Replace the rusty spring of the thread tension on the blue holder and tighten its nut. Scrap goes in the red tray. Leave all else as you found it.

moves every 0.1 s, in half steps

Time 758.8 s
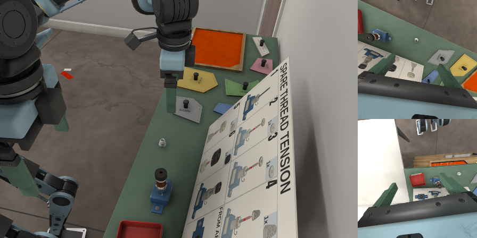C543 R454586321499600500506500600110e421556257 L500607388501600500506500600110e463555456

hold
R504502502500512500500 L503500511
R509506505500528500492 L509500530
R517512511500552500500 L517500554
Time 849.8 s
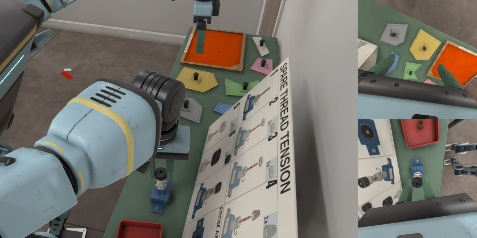C543 R494628343500600500400500506025e449563283 L519607451501600501506499600110e454563490

R498502499500536500500
hold
hold
hold
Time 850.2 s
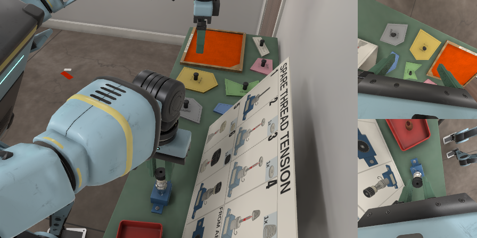C543 R494628343500600500404500529025e449562283 L519607451501600501506499600110e454563491

R500502500500474500510
R500502500500446500509
R500500500500416500500
R500498500500394500500
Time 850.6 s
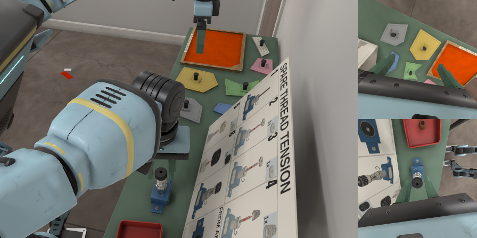C543 R494628343500600500400500491034e449564282 L519607451501600501506499600110e454563490

R500500500500386500500
R500500500499384497500e504514497
R500500500499384497500
R500498500500382500500
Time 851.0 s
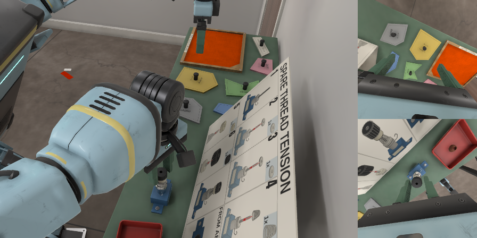C543 R494628343500600500443500418034e450568281 L519607451501600501506499600110e454563491

R502500501500382500500e503510499
R500502500498384499500
R499500502499384497500
R500500500500382500500
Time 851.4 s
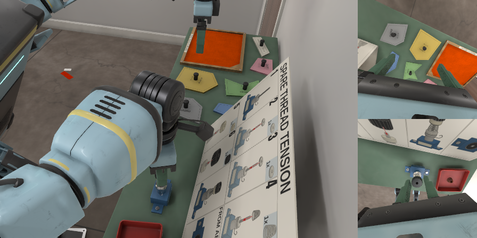C543 R494628344500600500527500404034e450571281 L519607451501600501506499600110e454563491

R501500498498382499500
R500500500498384499500e501508498
R499500502500384500500
R500500500500382500500
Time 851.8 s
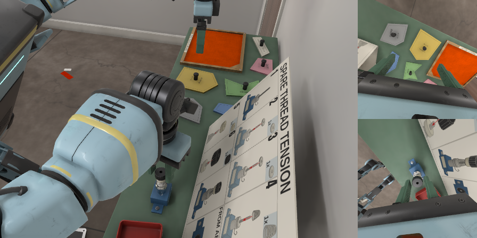C543 R494628344500600500592500460034e451573280 L519607451501600501506499600110e454563491

R501500498498382499500
R500500500498384499500e502506501
R499500502500384500500
R500500500500384500500
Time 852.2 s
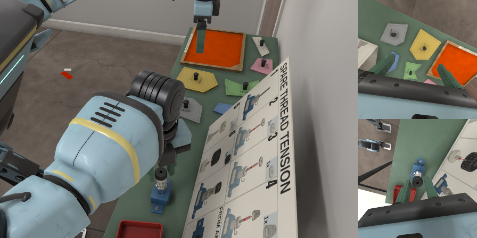C543 R494628344500600500589500546034e451576280 L519607451501600501506499600110e454563491

R501500498498382499500
R500500500499382497500e500502500
R500500500500384500500
R500500500500384500500
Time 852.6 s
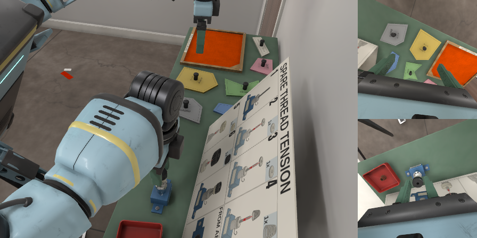C543 R494628343500600500531500595034e452578280 L519607451501600501506499600110e454563491

R500500500498384499500
R500500500498386499500
R500500500498408499500
R500500500500438500484e500498500
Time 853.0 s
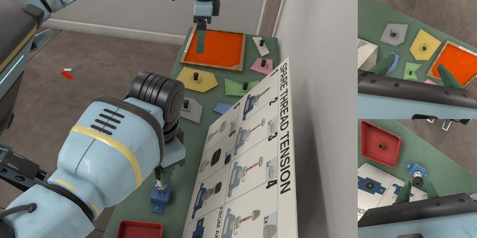C543 R494628343500600500443500582034e452580280 L519607451501600501506499600110e454563491

R500500500500490500500
R500500500500538500500
R500500500500580500500
R500500500502606501500
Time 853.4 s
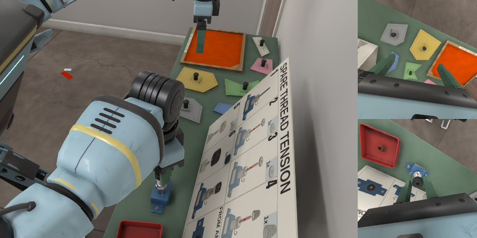C543 R494628343500600500462500592026e452579280 L519607451501600501506499600110e454563491

R501500498502614501500e500490500
R501500498502616501500
R501500498502616501500
R501500498502618501490e499490502
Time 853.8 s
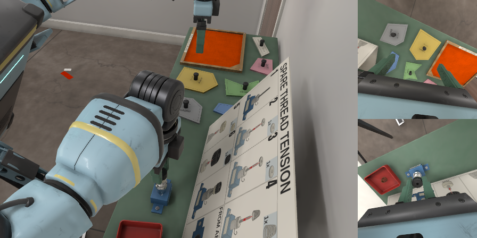C543 R494628344500600500546500589026e452578280 L519607451501600501506499600110e454563491

R501500498502618501500
R501500498502616501500
R499500497502616501500e496490498
R499500497502618501500
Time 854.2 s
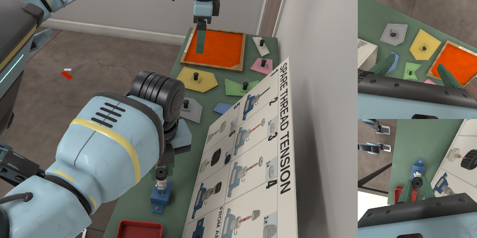C543 R494628344500600500598500520025e451575280 L519607451501600501506499600110e454563491

R499500497502618501500e497486501
R499500497502616501500
R499500497502618501500
R497500496501616503500e497486501
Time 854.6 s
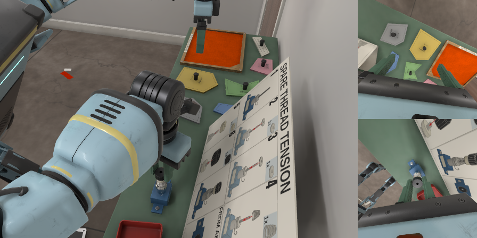C543 R494628344501600500577500437025e451573280 L519607451501600501506499600110e454563491

R497500496501616503500
R497500496501618503500
R496500498501618503500e496486500
R496500498501618503500
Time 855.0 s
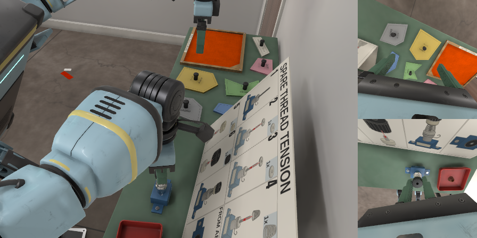C543 R495628344501600500500500400025e450570281 L519607451501600501506499600110e454563491

R496500498503616504500
R496500498504616502500e496484503
R496500498502616501500
R498500499502618501500
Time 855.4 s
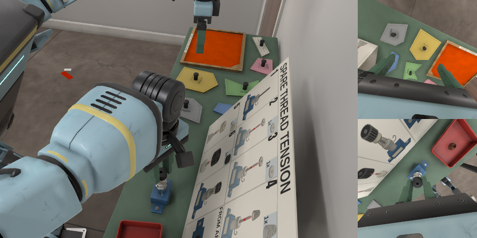C543 R494628343500600499423500437025e450567282 L519607451501600501506499600110e454563491

R498500499502618501500
R498502499502612501500e495480504
R498502499502592501500
R498502499502568501500
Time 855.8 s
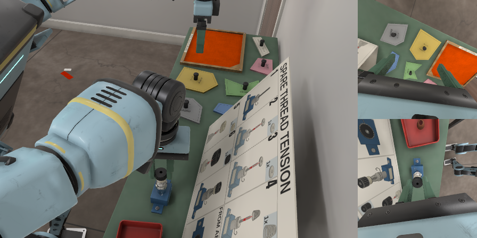C543 R494628343500600500401500512025e449563283 L519607451501600501506499600110e454563490

R498500499500536500500
hold
R498500499500502500500
hold
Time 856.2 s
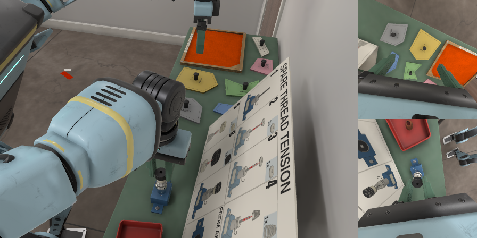C543 R494628343500600500404500528025e449562283 L519607451501600501506499600110e454563491

hold
R500500500500474500510
R500500500500446500508
R500500500500416500500
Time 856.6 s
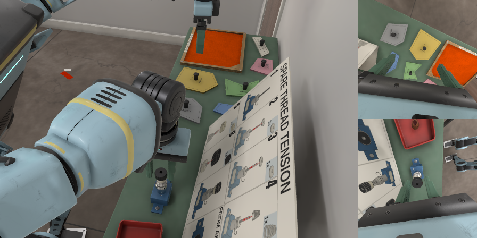C543 R494628343500600500401500516035e449563283 L519607451501600501506499600110e454563491

R500500500500394500500
R500500500498386499500e502512496
R500500500499384497500
R500500500500382500500
